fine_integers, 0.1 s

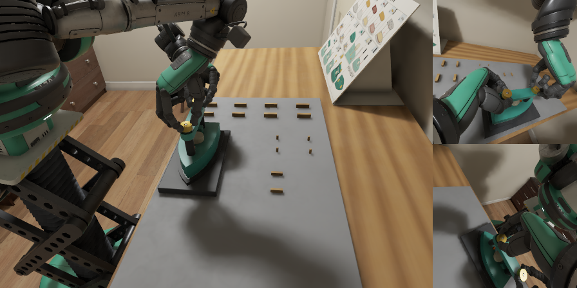R 445 -39 143, 1 -1 -100, -85 -52 0, 15, tips 15 31 124, 23 61 125, 6 62 125, -10 40 61, -21 40 56. L 446 65 130, 0 -82 -57, -100 1 -1, 9, tips 17 -29 124, 16 -62 124, 7 -45 63, -10 -43 56, -22 -42 51. Base. Camera 615 -492 442, -19 78 -60, 98 18 -9
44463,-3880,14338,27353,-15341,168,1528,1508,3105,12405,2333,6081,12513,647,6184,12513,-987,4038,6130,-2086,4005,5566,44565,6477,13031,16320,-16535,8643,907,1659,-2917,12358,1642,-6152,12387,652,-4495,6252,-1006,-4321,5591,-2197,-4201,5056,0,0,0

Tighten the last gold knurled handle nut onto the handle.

44683,-3980,14305,23081,-21364,207,0,1808,6105,11105,2154,4520,11919,547,4684,11813,-987,4038,5830,-2086,4005,5366,44617,6504,12281,16411,-16466,8474,0,1655,-4889,11680,1802,-4584,11830,650,-4481,6326,-1033,-4272,5562,-2144,-4175,5107,7,-7,2
